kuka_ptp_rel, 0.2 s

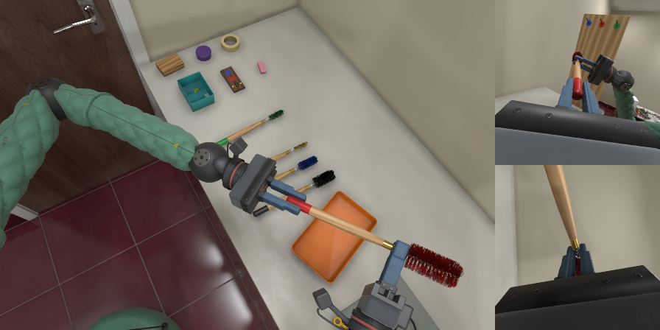R joints 43 22 -31 121 -161 44 -76, 816 -8 405, 81 57 14, -24 10 97, 10. L joints 53 63 -53 127 -30 0 -70, 713 148 366, 53 -82 20, -84 -54 4, 17. Torso joints 587. Camera 529 38 927, 22 36 -91, 89 -45 4

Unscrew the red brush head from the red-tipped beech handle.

R: PTP_REL {A1 -5.51, A2 -4.64, A3 4.16, A4 -2.34, A5 2.17, A6 -14.45, A7 -9.56}
R: GRIP(0.5)
L: PTP_REL {A1 -0.34, A2 -0.20, A3 0.37, A4 -0.12, A5 12.49, A6 -0.06, A7 12.46}
L: GRIP(0.0)
